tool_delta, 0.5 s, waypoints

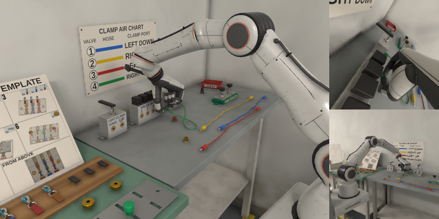R 5 450 1084, 2 100 -1, 65 -1 76, 0, tips 25 53 154, 26 79 156, 9 64 89, -14 61 80, -31 59 72. Base. Camera 479, 0 38 93, 100 0 0

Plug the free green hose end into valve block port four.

R510499500t504526486i505475483m500500500r499500500l501500500 B500500500
